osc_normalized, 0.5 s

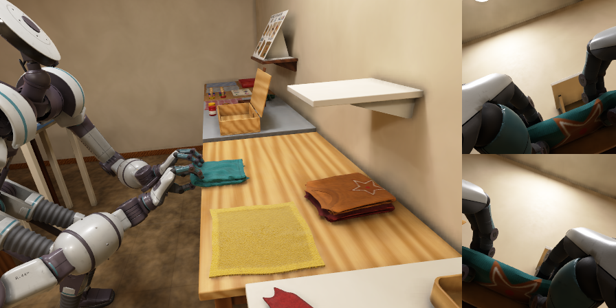R 678 -121 18, 93 25 -25, 25 2 97, 7, tips 23 49 149, 30 73 152, 6 80 153. L 676 -7 15, 93 -26 -25, -26 -1 -97, 9, tips 23 -48 150, 30 -73 152, 6 -80 153. Base. Camera 763 -1008 493, 5 92 -40, 99 -8 -7

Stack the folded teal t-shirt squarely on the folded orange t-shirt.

[-0.006, -0.005, 0.001, 0.000, 0.000, 0.000, 0.90, -0.002, -0.049, 0.028, 0.001, 0.024, 0.012, 0.000, 0.005, 0.009, -0.008, -0.001, 0.004, 0.000, 0.000, 0.000, 1.00, -0.008, 0.021, 0.013, 0.005, -0.003, 0.010, 0.000, 0.017, -0.002, 0.000, 0.000, 0.000]
